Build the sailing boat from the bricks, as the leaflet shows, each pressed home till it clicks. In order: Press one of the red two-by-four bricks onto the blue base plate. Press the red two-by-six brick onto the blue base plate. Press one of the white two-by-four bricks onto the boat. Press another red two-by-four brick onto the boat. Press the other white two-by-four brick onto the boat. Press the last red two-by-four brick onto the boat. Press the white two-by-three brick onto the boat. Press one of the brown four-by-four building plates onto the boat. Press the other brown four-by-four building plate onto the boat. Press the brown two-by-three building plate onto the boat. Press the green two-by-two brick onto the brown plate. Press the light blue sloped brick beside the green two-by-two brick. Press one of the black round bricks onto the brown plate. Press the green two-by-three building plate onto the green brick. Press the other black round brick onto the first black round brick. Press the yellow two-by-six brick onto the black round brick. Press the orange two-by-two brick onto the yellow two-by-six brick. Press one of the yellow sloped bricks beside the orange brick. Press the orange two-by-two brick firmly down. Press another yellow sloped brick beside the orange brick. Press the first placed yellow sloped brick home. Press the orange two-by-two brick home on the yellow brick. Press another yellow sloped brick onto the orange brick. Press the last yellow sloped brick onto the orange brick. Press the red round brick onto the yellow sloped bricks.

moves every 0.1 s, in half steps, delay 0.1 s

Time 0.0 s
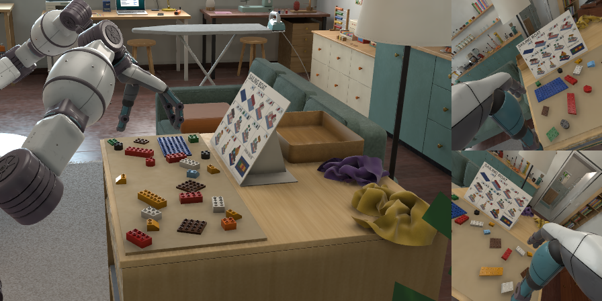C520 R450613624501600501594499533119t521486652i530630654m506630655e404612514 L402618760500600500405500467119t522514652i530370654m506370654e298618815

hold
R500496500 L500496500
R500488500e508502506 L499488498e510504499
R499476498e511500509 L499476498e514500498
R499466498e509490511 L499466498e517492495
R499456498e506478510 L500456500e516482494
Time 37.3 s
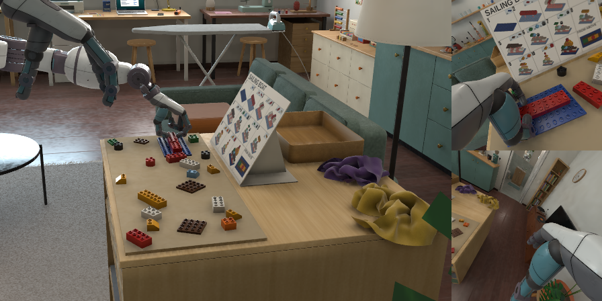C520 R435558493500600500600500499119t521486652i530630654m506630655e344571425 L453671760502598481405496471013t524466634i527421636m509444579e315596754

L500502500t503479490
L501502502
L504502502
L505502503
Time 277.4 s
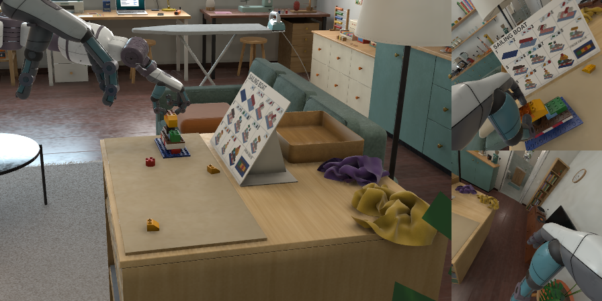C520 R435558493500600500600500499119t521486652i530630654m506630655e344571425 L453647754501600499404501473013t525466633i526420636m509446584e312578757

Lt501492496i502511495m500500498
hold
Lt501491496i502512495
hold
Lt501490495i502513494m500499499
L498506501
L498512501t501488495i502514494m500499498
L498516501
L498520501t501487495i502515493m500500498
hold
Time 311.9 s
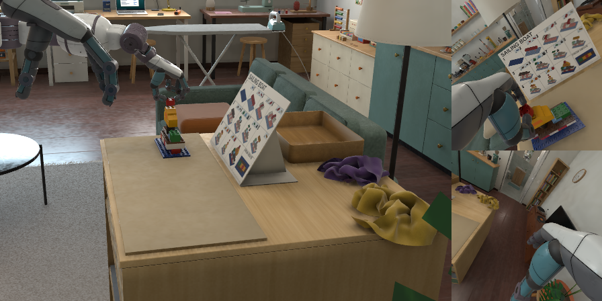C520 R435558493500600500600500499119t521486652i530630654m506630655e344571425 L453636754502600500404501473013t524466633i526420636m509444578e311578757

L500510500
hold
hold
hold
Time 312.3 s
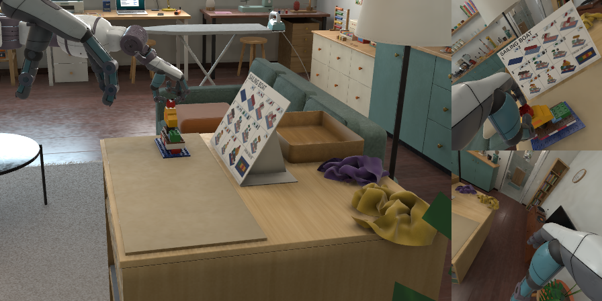C520 R435558492500600500600500499119t521486652i530630654m506630655e344571425 L453637754502600500404502473013t524466633i526420636m509444578e311578757

hold
hold
L499502498498502501500
L497502497
hold
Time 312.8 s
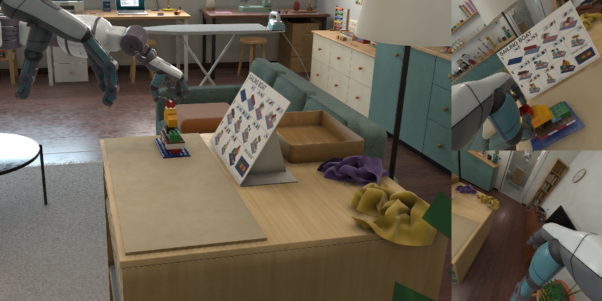C520 R435558493500600500600500499119t521486652i530630654m506630655e344571425 L452637754501600499404501474013t524466633i526420636m509444578e311578757

L502500499
L500500500
hold
L497502503
hold
L500502503
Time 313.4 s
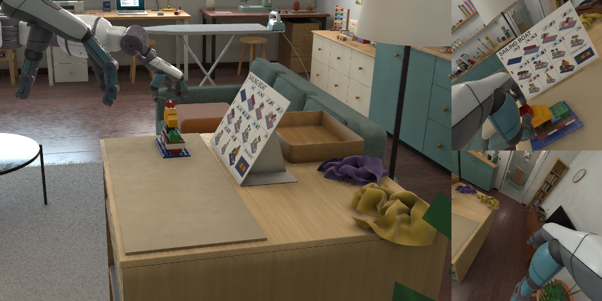C520 R435558493500600500600500499119t521486652i530630654m506630655e344571425 L452637754501600499404501474013t524466633i526420636m509444578e311578757

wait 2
L500502500
L500504500
L500508500
hold
L500510500
hold
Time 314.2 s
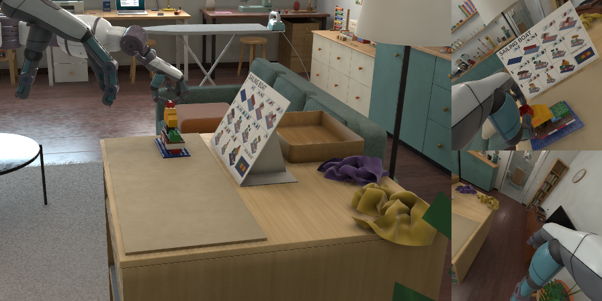C520 R434558492500600500600500499119t521486652i530630654m506630655e344571425 L452637754501600499404501474013t524466633i526420636m509444578e311578757

hold
L500512500
L498516501
L498518501
L498518501
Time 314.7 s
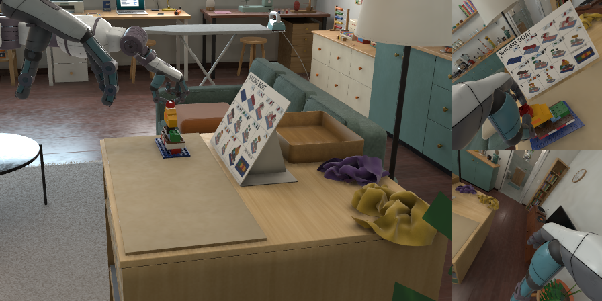C520 R434558492500600500600500499119t521486652i530630654m506630655e344571425 L452638754502600499404501474013t524466633i526420636m509444578e311578757

L498518501
hold
L501512502
L501510502
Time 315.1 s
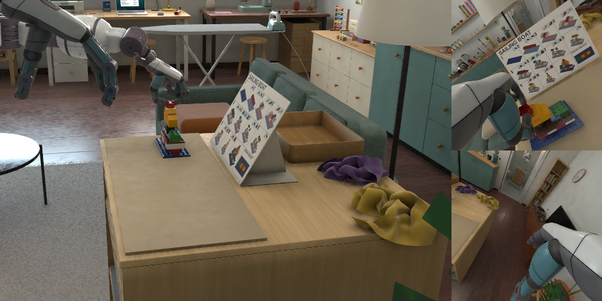C520 R434558492500600500600500499119t521486652i530630654m506630655e344571425 L452638754502600499404501474013t524465633i526420635m509444578e311578757

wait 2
L500512500
L500516500
L498518501
L498522501
hold
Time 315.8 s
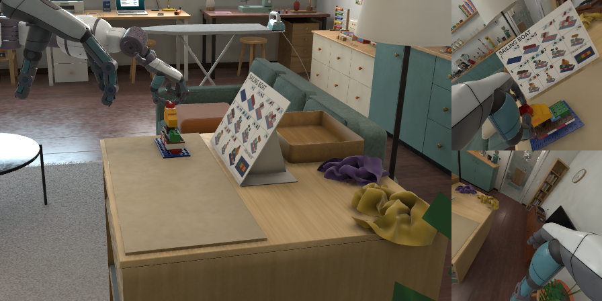C520 R434558492500600500600500499119t521486652i530630654m506630655e344571425 L452638754502600499404501474013t524465632i526420635m509444578e311578757

hold
L501516502
L501512502
L500510500
hold
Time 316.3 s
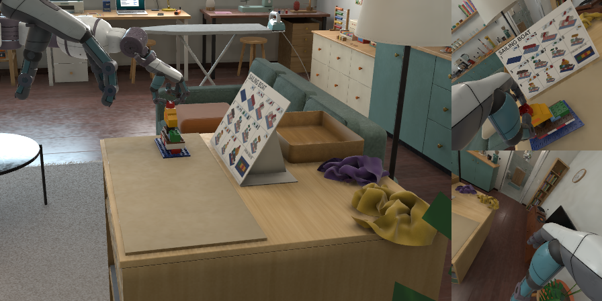C520 R434558492500600500600500499119t521486652i530630654m506630655e344571425 L452638754501600499404501474013t524465632i526420635m509444578e311578757

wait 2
L500508500t501493498i502509497
L500506500t500500499i500501500
L500504500t500501500i500499500
L500502500t500501500
L500496500t500502500i500499500
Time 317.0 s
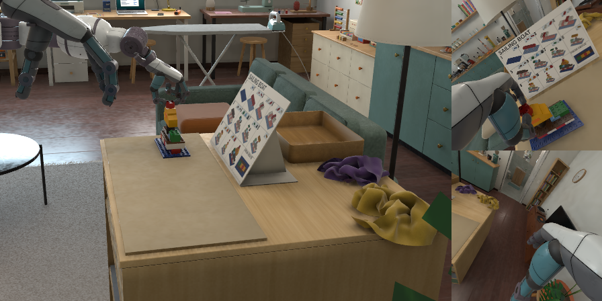C520 R435558493500600500600500499119t521486652i530630654m506630655e344571425 L452638754501600499404501474014t524466632i526418636m509444578e311578757

L500490500i500499500
L498474501t500506502i499495500m500500501
L493460501t500508501i499491499m500501507
L476454500t499510505i498489502m500502509
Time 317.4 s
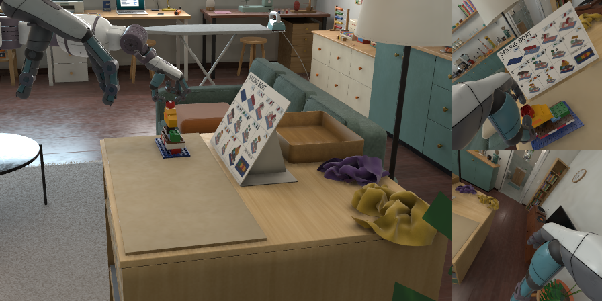C520 R435558493500600500600500499119t521486652i530630654m506630655e344571425 L452634754501600499404501474023t524472633i525413635m509445580e310577757

L453464498t499507505i499492504m500502509
L423478501t499503503m500500507
L401490502m500499505e404462509
L384498504e386464504
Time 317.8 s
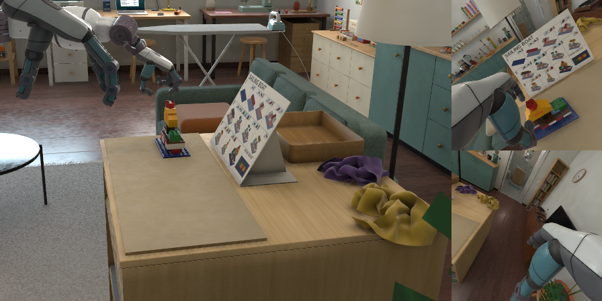C520 R435558493500600500600500499119t521486652i530630654m506630655e344571425 L438628754501600500404501474033t523478638i524405639m509446591e297571758

L377500502498500501500e383464497
L377500502m500500501
L379508502498500504500
L399506500500500503500
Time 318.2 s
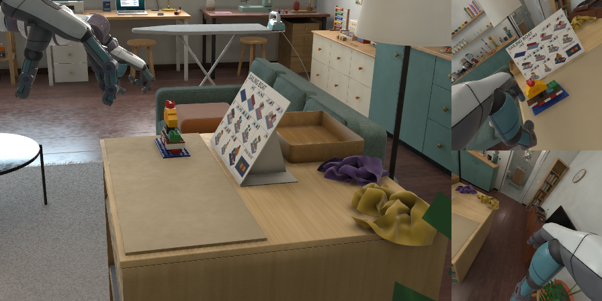C520 R435558493500600500600500499119t521486652i530630654m506630655e344571425 L414629755501600500404501473032t523478637i524405639m509446593e274563757

L421508500
L449506499e455488489
L474504501
L492502499
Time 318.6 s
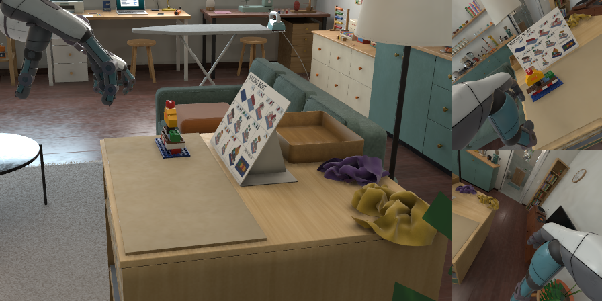C520 R434558492500600500600500499119t521486652i530630654m506630655e344571425 L402629755501600500404501473032t523478637i524405639m509446593e263559754

hold
hold
hold
hold
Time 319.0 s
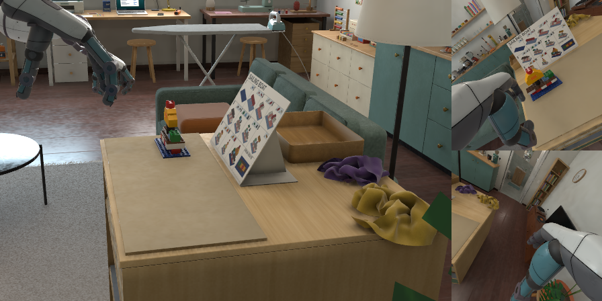C520 R435558493500600500600500499119t521486652i530630654m506630655e344571425 L402630755500600500404500474032t523478637i524405639m509446593e262559754

hold
hold
hold
hold
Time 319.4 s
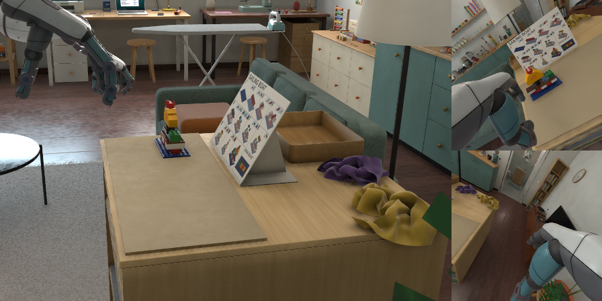C520 R435558493500600500600500499119t521486652i530630654m506630655e344571425 L402630755500600500404500473032t523478637i524405639m509446593e262559754

hold
hold
hold
hold
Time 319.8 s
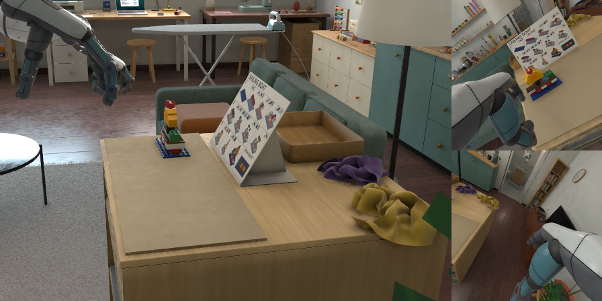C520 R435558493500600500600500499119t521486652i530630654m506630655e344571425 L402630755500600500404500473032t523478637i524405639m509446593e263559754

done
